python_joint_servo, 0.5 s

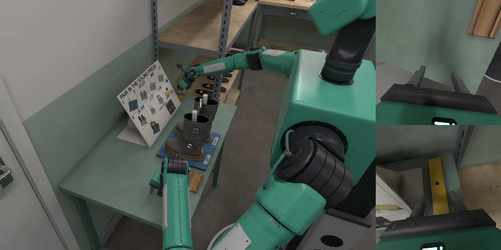R joints 59 54 -84 49 -81 26 -14, 743 -614 51, 61 1 -79, 2 -100 0, 60. L joints 30 37 -60 119 -149 87 156, 477 135 76, 30 -8 -95, -95 -5 -30, 67. Torso joints 703. Base. Camera 198 667 906, 26 -73 -63, -93 -36 4
right.servo_j([1.027, 0.943, -1.465, 0.854, -1.414, 0.460, -0.252])
right.gripper.move(0.060)
left.servo_j([0.518, 0.651, -1.041, 2.073, -2.605, 1.517, 2.728])
left.gripper.move(0.067)
torso.move(0.703)
base.move(0.000, 0.000, 0.000)

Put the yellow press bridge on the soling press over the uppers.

right.servo_j([0.988, 0.888, -1.429, 0.765, -1.367, 0.440, -0.328])
